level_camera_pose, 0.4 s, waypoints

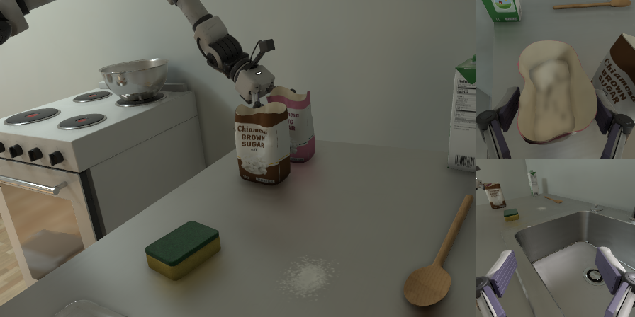R -400 264 133, 89 7 45, 45 4 -89, 96. L 78 262 880, 57 56 -60, -73 0 -69, 86. Camera 1272, -4 37 93, 99 11 0
R400566283589507545545504411096 L520565470557556440427500431086

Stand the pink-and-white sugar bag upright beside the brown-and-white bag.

L515550472558556442429501430096
